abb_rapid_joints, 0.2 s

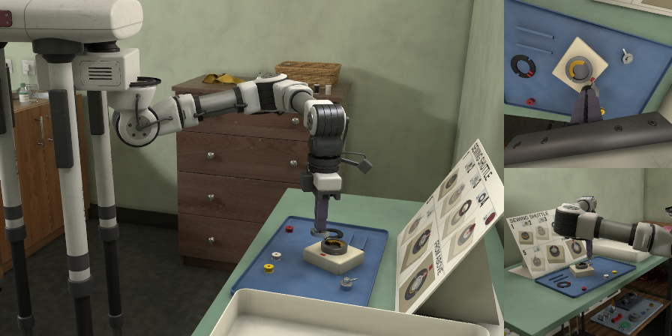R joints -17 101 89 100 79 89 92, 669 -282 101, 0 0 -100, 9 -100 0, 4. Torso joints 572. Base. Camera 478 -1351 558, 4 95 -30, 100 -3 2
MoveAbsJ [-17.2,100.9,88.7,99.6,79.1,89.3,92.3], vmax, fine, tool0;
g_MoveTo 3.6;
Set_torso [572.5];
Set_base [0.0,0.0,0.0];

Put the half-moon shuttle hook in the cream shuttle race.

MoveAbsJ [-18.2,99.5,88.9,96.1,80.9,89.9,110.4], vmax, fine, tool0;
g_MoveTo 0.0;
